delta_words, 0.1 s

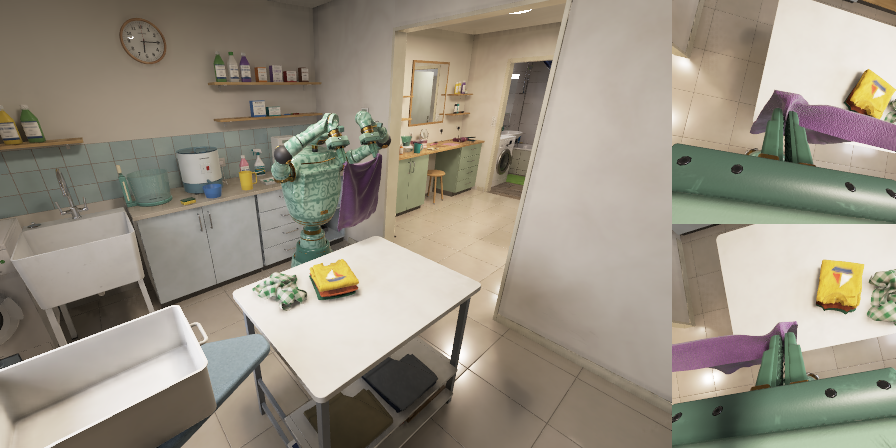R 34 321 1531, 30 87 -40, -79 -1 -62, 4. L 208 321 1668, 30 87 -40, -78 -1 -62, 4. Base. Camera 1637, -1 40 92, 100 2 0

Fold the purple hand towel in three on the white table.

R left 3 up 3 away 4 tipaway 0 close 1 L left 3 up 3 away 4 tipaway 0 close 1
